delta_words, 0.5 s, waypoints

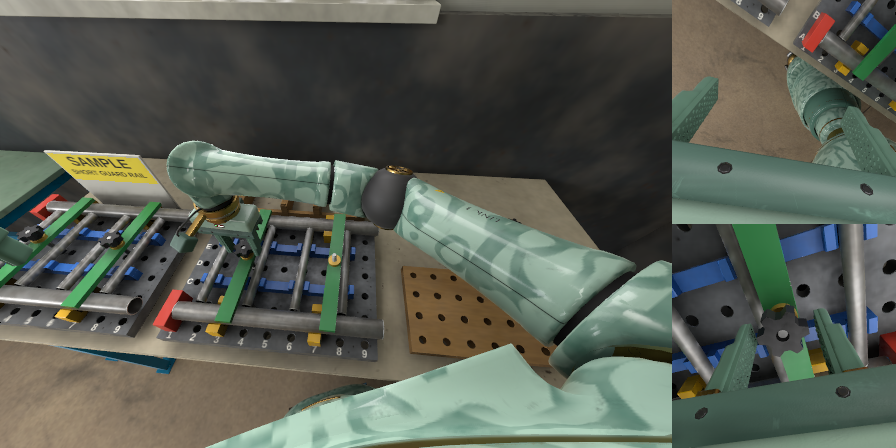R -203 415 272, 0 100 0, -99 0 13, 52. L -393 198 109, 1 100 0, 97 -1 26, 110. Base. Head -15 51. Camera 524, 0 77 63, 100 0 0

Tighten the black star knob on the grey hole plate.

R right 0 ccw 59 L right 0 B500500500
